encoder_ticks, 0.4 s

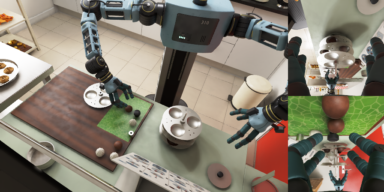R joints 60 91 -82 112 -52 45 16, 418 -279 75, 24 67 -70, -94 34 1, 43, tips 18 -30 131, 19 30 131, -19 30 131, -19 -30 131. L joints 109 34 -116 66 -48 79 9, 565 170 190, -10 -37 -93, 97 -26 0, 112, tips 19 66 131, 19 -66 131, -19 -66 131, -19 66 131. Torso joints 666. Base. Camera 973 -188 776, -65 -1 -76, -12 99 9
2725,3082,1111,3326,1462,2562,2228,43,18,-30,131,19,30,131,-19,30,131,-19,-30,131,3286,2434,734,2798,1507,2946,2151,112,19,66,131,19,-66,131,-19,-66,131,-19,66,131,666,0,0,2048

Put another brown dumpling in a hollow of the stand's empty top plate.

2699,3021,1094,3313,1419,2502,2254,34,18,-26,131,19,25,131,-19,25,131,-19,-25,131,3286,2434,733,2799,1507,2946,2151,112,19,66,131,19,-66,131,-19,-66,131,-19,66,131,666,0,0,2048
